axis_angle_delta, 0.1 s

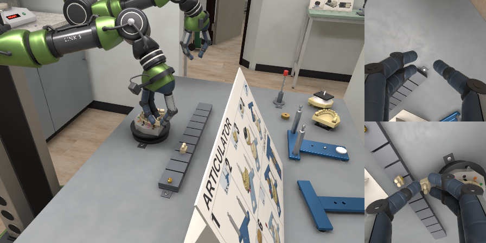R 549 -62 115, 0 0 -100, -94 35 0, 9, tips 0 -14 146, 12 12 146, -12 12 146. L 547 326 164, 0 0 -100, 81 58 0, 23, tips 0 21 145, 12 -20 147, -12 -19 147. Base. Camera 773 -628 500, -23 81 -54, 96 28 2

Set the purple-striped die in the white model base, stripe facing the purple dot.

right position: -4.2 4.9 0.3; rotation: 0.00 0.00 -1.00 11.5; gripper: 0.0; thumb: 0.0 0.5 -0.2; index: 0.0 -0.4 -0.1; middle: 0.0 -0.4 -0.1
left position: 0.0 0.0 0.0; gripper: 2.3; thumb: 0.0 0.0 0.0; index: 0.0 0.0 0.0; middle: 0.0 -0.1 0.0
base: 0.0 0.0 0.0
